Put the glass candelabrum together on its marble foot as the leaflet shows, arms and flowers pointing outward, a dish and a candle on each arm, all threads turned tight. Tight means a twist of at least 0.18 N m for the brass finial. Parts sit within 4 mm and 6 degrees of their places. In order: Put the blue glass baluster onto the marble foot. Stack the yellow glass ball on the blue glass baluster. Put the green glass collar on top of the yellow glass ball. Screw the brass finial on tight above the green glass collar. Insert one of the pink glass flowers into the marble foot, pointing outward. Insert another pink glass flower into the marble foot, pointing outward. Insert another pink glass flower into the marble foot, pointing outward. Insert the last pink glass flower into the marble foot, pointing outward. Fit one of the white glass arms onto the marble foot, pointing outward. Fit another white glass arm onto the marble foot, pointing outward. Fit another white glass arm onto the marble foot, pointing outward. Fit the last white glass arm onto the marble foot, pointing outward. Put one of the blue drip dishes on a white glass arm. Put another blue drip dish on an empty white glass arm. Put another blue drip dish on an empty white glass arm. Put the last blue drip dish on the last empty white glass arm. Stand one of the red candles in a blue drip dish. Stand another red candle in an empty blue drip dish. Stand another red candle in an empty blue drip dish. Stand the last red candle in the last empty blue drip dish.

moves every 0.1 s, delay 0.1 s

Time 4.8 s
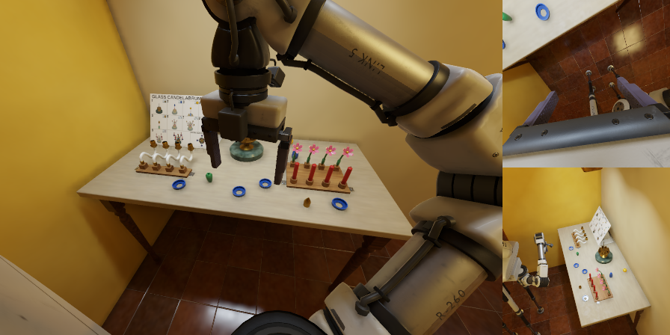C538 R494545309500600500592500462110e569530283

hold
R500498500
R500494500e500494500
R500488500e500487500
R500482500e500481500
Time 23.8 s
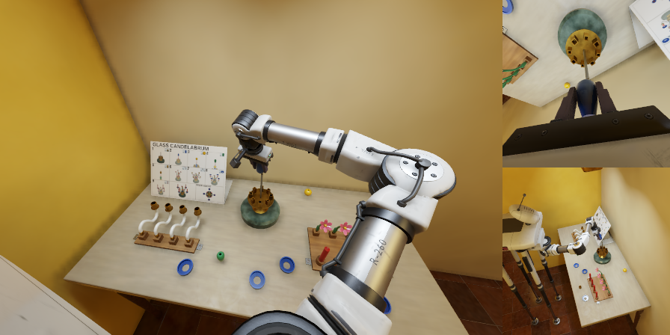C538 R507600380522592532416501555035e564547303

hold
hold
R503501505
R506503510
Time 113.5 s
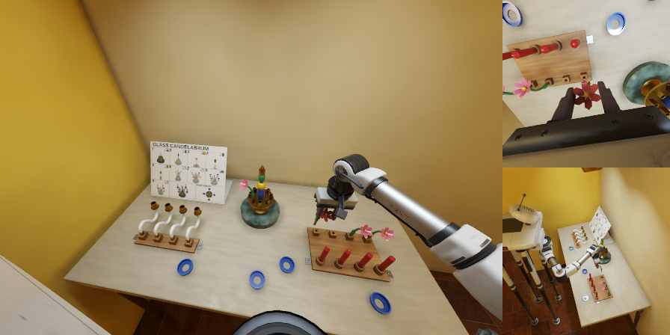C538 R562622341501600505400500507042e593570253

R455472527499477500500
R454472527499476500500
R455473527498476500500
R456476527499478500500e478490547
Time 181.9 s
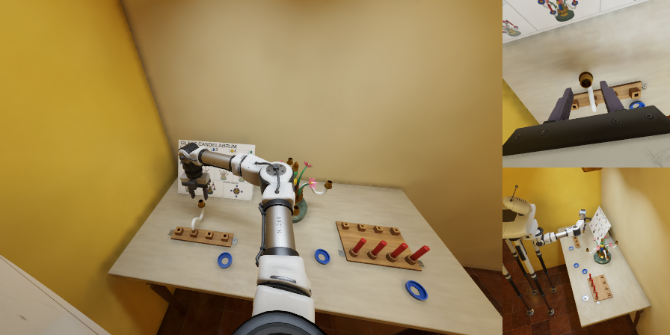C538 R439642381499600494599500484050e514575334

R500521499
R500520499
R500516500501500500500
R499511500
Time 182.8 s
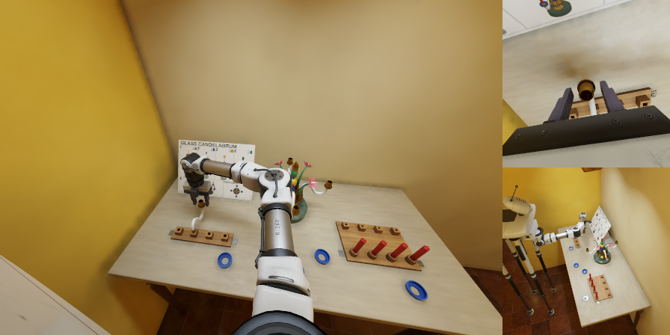C538 R439653381499600495599500484050e514581334

R500500500500500500460
hold
hold
R500500500500500500462
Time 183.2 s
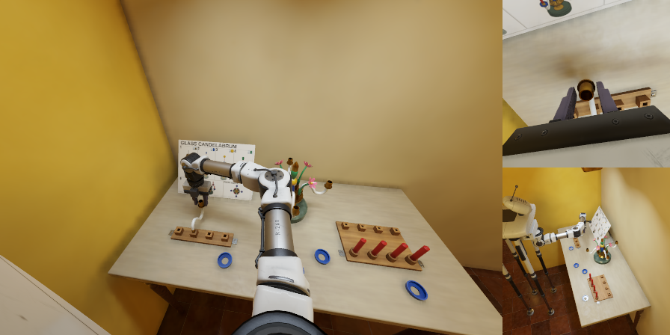C538 R439653381499600495599500484031e514581334

hold
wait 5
R500492500
R500484501
R500478501
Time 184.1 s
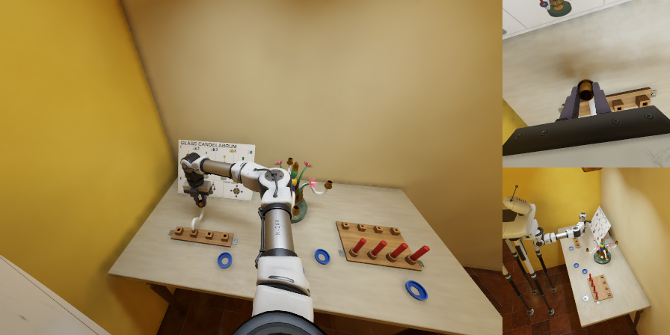C538 R439652381499600495599500484024e514580334

R501477501500502500500
R504474500499510500500
R509472500497521501500
R512473498496531502500
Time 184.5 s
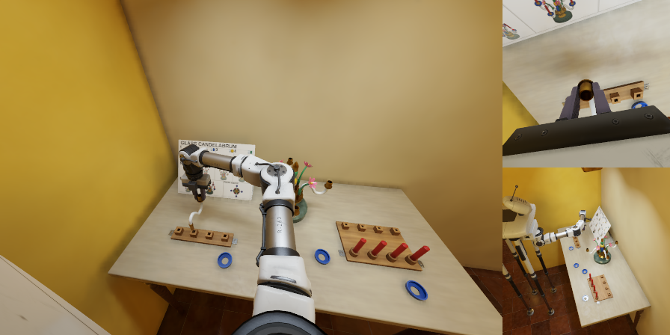C538 R440642381499600495598500478024e515575334

R515475498496539503500
R516477498497543504500
R517478498497545504500
R517479498497545504500
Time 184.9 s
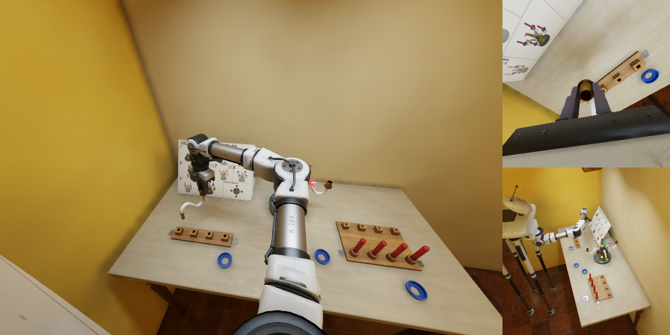C538 R445631380490599493572502431024e525570332

R516480499498545505500
R517480500499545505500
R518481500500545505500
R519482501501545504500
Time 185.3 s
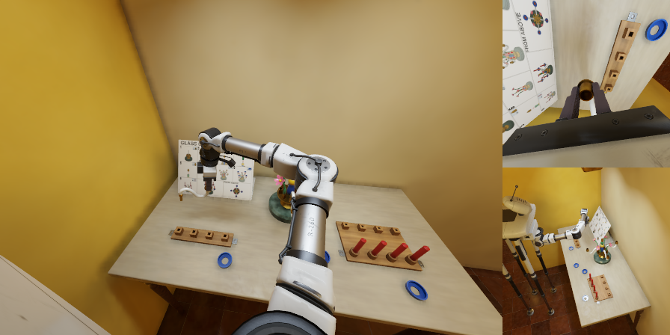C538 R453623380481598501514504401024e538564327

R519483501501545503500
R520483501502545503500
R521484501502545502500
R522486502502545501500e507481489
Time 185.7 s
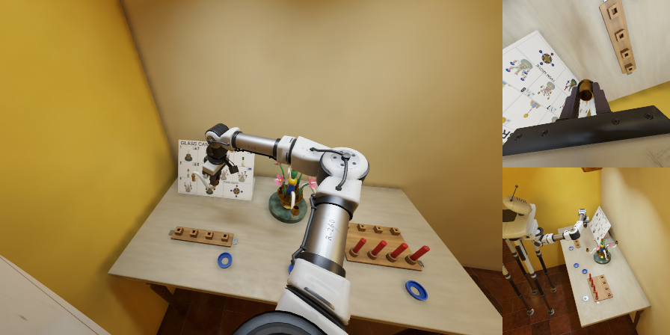C538 R461615380481597517449505414024e547555320

R522487502502545500500e504486492
R523488502501545500500e501495497
R523489502500546499500e498497500
R523492503499546499500e496504504
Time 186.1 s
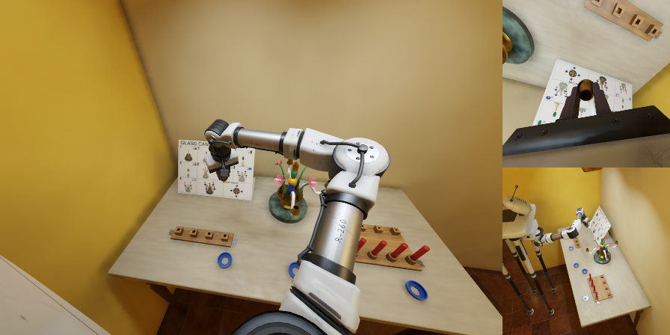C538 R471609381496596528407506464024e549548316

R523494503498545499500e494505506
R524497503496545500500
R524498504496546501500
R524500506495545503500
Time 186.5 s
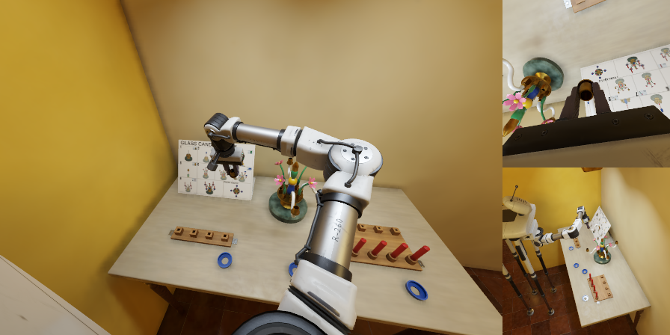C538 R481607382513597520405507530024e547549318

R525502508495545504500
R526505511496544506500
R527507515498543507500
R527509519500542508500
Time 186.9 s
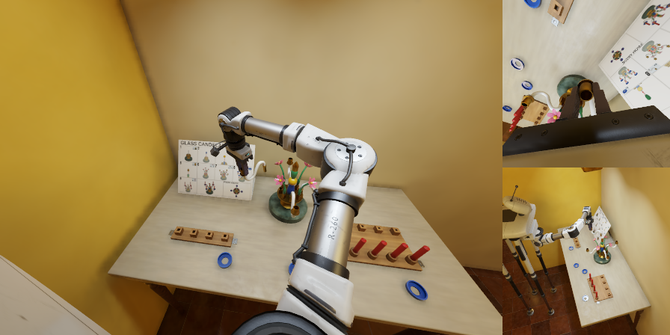C538 R491608385515599503444506583024e546550319

R526511521501539508500
R523514519502533507500
R519516516502525505500
R512516511502515503500
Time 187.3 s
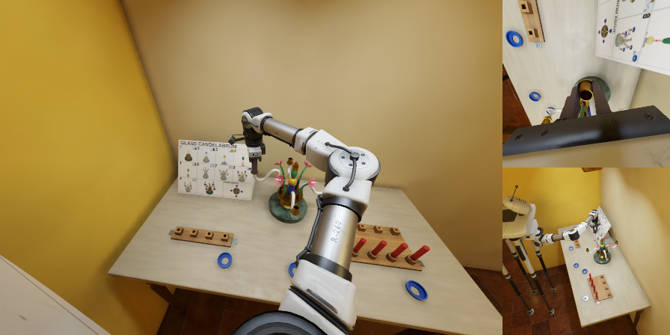C538 R502613393503600498497502600024e550555318

R506515506501508501500
R502510502
hold
hold
